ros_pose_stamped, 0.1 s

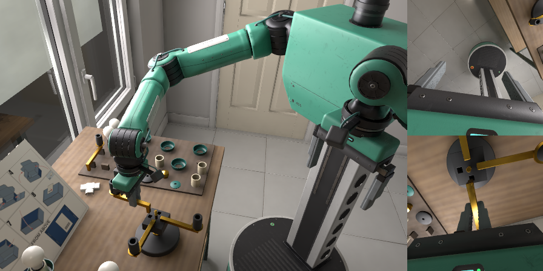R 663 -149 142, 0 0 -100, 80 60 0, 11. L 411 255 443, 0 0 -100, 0 -100 0, 110. Base. Camera 850 454 840, -45 -66 -60, -84 54 4
right_pose: {position: {x: 0.6626, y: -0.1494, z: 0.1418}, orientation: {x: -0.445, y: -0.895, z: -0.001, w: 0.001}}
right_gripper: {position: 0.0113}
left_pose: {position: {x: 0.4113, y: 0.2546, z: 0.4425}, orientation: {x: 1.000, y: 0.000, z: -0.001, w: 0.000}}
left_gripper: {position: 0.1100}
base: {forward: 0.0000, left: 0.0000, turn_left: 0.000}

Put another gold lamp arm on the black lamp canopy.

right_pose: {position: {x: 0.6631, y: -0.1458, z: 0.1350}, orientation: {x: -0.436, y: -0.900, z: -0.004, w: 0.004}}
right_gripper: {position: 0.0003}
left_pose: {position: {x: 0.4111, y: 0.2538, z: 0.4427}, orientation: {x: 1.000, y: 0.000, z: -0.001, w: 0.000}}
base: {forward: -0.0001, left: -0.0001, turn_left: 0.000}
